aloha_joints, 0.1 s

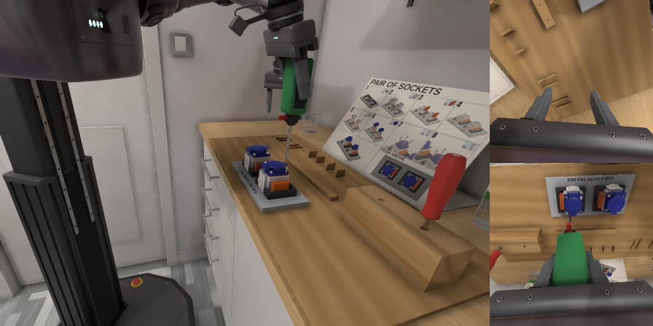R joints 114 15 -102 97 -68 7 142, 513 46 255, 28 19 -94, -54 84 0, 42. L joints 124 57 -135 104 -74 9 -139, 464 355 152, 0 9 -100, -100 2 0, 60. Torso joints 836. Base. Camera 512 -476 317, -17 90 -41, 98 21 5
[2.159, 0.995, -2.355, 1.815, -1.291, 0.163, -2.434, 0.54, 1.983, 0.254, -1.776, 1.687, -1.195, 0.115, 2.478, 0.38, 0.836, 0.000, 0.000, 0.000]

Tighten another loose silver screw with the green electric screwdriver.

[2.157, 0.997, -2.356, 1.816, -1.289, 0.161, -2.435, 0.54, 1.983, 0.257, -1.796, 1.697, -1.190, 0.093, 2.537, 0.29, 0.838, 0.000, 0.000, 0.000]
